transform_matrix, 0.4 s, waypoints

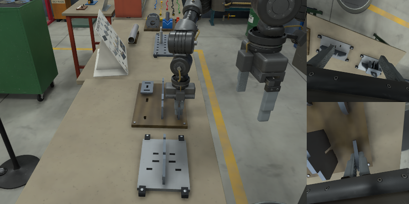R 503 -239 884, 0 0 -100, -99 14 0, 8. L 422 141 1172, 0 0 -100, 0 100 0, 110. Camera 684 610 1482, -8 -84 -54, -100 9 0
right matrix: -0.136 -0.991 -0.002 0.503 -0.991 0.136 0.002 -0.239 -0.002 0.003 -1.000 0.884; gripper: 0.008
left matrix: -1.000 -0.001 -0.001 0.422 -0.001 1.000 0.001 0.141 0.001 0.001 -1.000 1.172; gripper: 0.110

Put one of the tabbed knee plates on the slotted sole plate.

right matrix: -0.136 -0.991 -0.002 0.508 -0.991 0.136 0.003 -0.232 -0.003 0.002 -1.000 0.923; gripper: 0.000
left matrix: -1.000 -0.019 -0.001 0.422 -0.019 1.000 0.000 0.141 0.001 0.000 -1.000 1.172
